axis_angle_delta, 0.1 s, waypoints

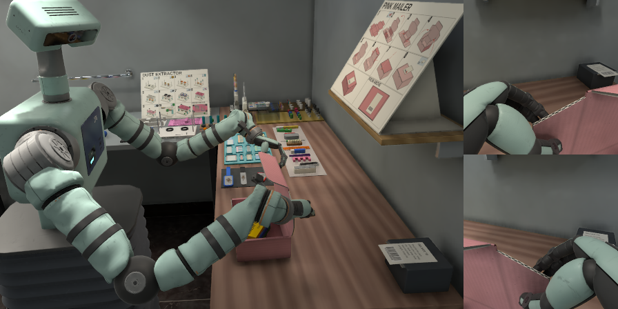R 590 -153 163, 2 72 -69, 100 -3 0, 24, tips 13 21 104, 18 57 106, 3 58 105. L 601 139 164, -1 -72 -69, -100 3 -1, 24, tips 13 -20 104, 17 -57 105, 3 -57 105. Base. Camera 381 -956 688, 7 92 -40, 99 -10 -6

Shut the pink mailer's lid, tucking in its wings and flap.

right rotation: -0.40 0.47 0.78 0.1; gripper: 1.3; thumb: -0.1 0.6 0.0; index: 0.0 -0.7 0.0; middle: 0.0 -0.7 0.0
left position: 0.0 -0.1 0.0; gripper: 1.3; thumb: 0.0 -0.5 0.0; index: 0.0 0.7 0.0; middle: 0.0 0.8 0.0
base: 0.0 0.0 0.0
